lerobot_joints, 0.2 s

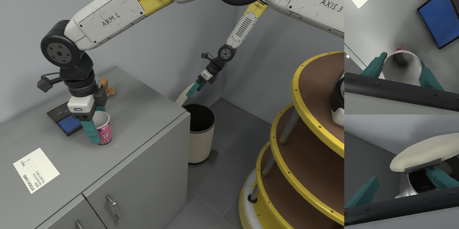R joints 5 83 15 83 -23 -7 7, 703 51 581, 37 40 -84, 22 -91 -34, 110. L joints 37 56 -10 57 2 61 -1, 597 615 850, 0 0 -100, 66 -75 0, 69. Camera 148 764 1328, 50 -49 -71, -72 -69 -2
{"right_j1.pos": 4.9, "right_j2.pos": 82.9, "right_j3.pos": 14.8, "right_j4.pos": 82.6, "right_j5.pos": -23.0, "right_j6.pos": -6.9, "right_j7.pos": 7.1, "right_grip.pos": 100, "left_j1.pos": 36.6, "left_j2.pos": 56.0, "left_j3.pos": -10.3, "left_j4.pos": 56.8, "left_j5.pos": 2.1, "left_j6.pos": 61.1, "left_j7.pos": -1.2, "left_grip.pos": 62}

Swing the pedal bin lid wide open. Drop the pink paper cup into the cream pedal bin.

{"right_j1.pos": 4.9, "right_j2.pos": 84.1, "right_j3.pos": 18.6, "right_j4.pos": 73.1, "right_j5.pos": -23.8, "right_j6.pos": 2.3, "right_j7.pos": 6.8, "right_grip.pos": 100, "left_j1.pos": 36.6, "left_j2.pos": 56.2, "left_j3.pos": -10.3, "left_j4.pos": 56.4, "left_j5.pos": 2.1, "left_j6.pos": 61.4, "left_j7.pos": -1.2, "left_grip.pos": 59}
